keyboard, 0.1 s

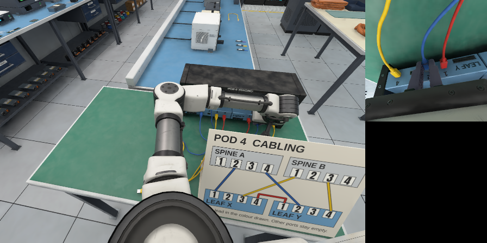R 339 543 450, 8 89 46, -98 0 18, 13. Base. Head -10 50. Camera 597, 0 77 64, 100 0 0

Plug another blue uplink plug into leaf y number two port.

> w3 x13
